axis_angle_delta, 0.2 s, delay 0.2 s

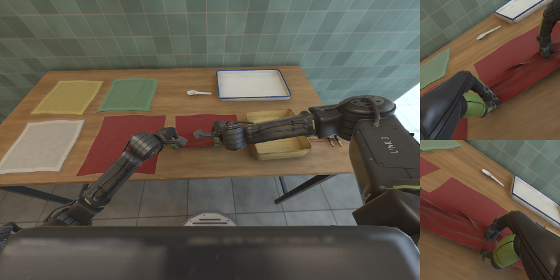R 448 -23 24, 4 15 -99, 100 3 5, 25, tips 15 26 124, 23 63 125, 6 70 126, -10 42 56, -22 42 51. L 424 140 16, 4 -17 -98, -100 -3 -4, 0, tips 15 -44 124, 24 -46 124, 7 -50 125, -10 -43 56, -22 -42 51. Base. Head 0 57. Camera 91 0 576, 54 0 -84, 0 -100 0

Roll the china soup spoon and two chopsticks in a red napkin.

right position: 0.2 -0.1 0.0; rotation: 0.45 0.89 -0.03 1.2; gripper: 0.9; thumb: 0.1 1.5 -0.4; index: 0.0 -0.6 -0.2; middle: 0.0 -0.9 -0.3; ring: 0.0 0.2 -0.1; little: 0.1 -0.1 0.1
left position: -0.1 0.1 -0.2; rotation: 0.57 0.82 -0.05 0.2; thumb: 0.3 -2.8 -1.4; index: -0.5 1.2 -0.5; middle: -0.2 1.2 -0.7; ring: 0.0 0.0 0.0; little: 0.1 0.1 0.0
base: 0.0 0.0 0.0
